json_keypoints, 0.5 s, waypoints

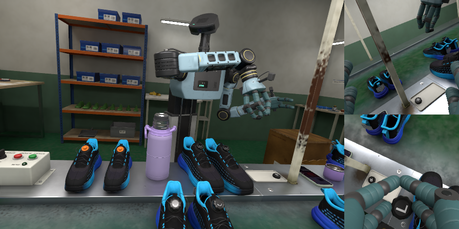R 516 -81 286, 47 8 -88, 4 -100 -7, 0, tips 19 -8 130, 19 5 131, -19 21 131, -19 -21 131. L 405 230 285, 62 -78 -6, -75 -57 -33, 112, tips 19 66 131, 19 -66 131, -19 -66 131, -19 66 131. Base. Camera 902 -726 399, -82 53 -21, 52 85 9
{"right": {"points": [459.4, -91.2, 391.1, 516.0, -71.3, 286.6, 516.9, -91.2, 285.2], "thumb": [18.6, -8.4, 130.3], "index": [18.6, 4.7, 130.6], "middle": [-18.6, 20.8, 131.3], "ring": [-18.6, -20.6, 131.3]}, "left": {"points": [330.2, 324.0, 292.3, 355.5, 192.6, 263.7, 454.4, 268.2, 306.7], "thumb": [18.6, 66.1, 131.0], "index": [18.6, -66.1, 131.0], "middle": [-18.6, -66.1, 131.0], "ring": [-18.6, 66.2, 131.0]}, "base": [0.0, 0.0, 0.000]}

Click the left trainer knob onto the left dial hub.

{"right": {"points": [366.1, -259.3, 444.7, 419.7, -255.8, 336.9, 416.5, -275.6, 336.5], "thumb": [18.6, -6.4, 129.5], "index": [18.6, 1.7, 128.6], "middle": [-18.6, 15.7, 129.2], "ring": [-18.6, -15.6, 129.4]}, "left": {"points": [330.1, 323.3, 292.5, 355.6, 191.9, 263.9, 454.3, 267.6, 306.9]}}
